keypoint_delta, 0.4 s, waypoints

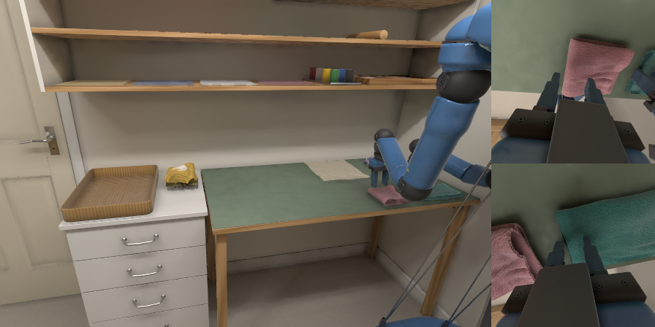R 812 594 1209, 8 100 2, 97 -9 21, 36. L 627 536 1164, 10 99 2, 97 -11 20, 45. Base. Camera 620, 1 36 93, 100 -2 0

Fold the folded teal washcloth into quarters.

R500512500500500501500500501 L500500500 B500500500
